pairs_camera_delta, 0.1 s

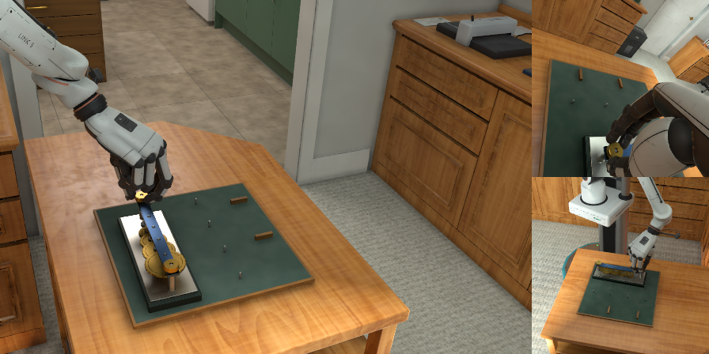R -257 30 1216, -6 85 53, 98 15 -13, 17, tips 17 47 177, 36 83 179, 12 87 178, -14 59 88, -30 58 80. Base. Camera 792, 7 -85 -53

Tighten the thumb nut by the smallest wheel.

position x=+0 y=+1 z=+0 rotation rx=+0.0 ry=+0.0 rz=+0.1 grip=-15 thumb thumb_x=+11 thumb_y=+11 thumb_z=-3 index index_x=-7 index_y=-2 index_z=-2 middle middle_x=-5 middle_y=-9 middle_z=-2 ring ring_x=+0 ring_y=+0 ring_z=-1 little little_x=+0 little_y=+0 little_z=+0
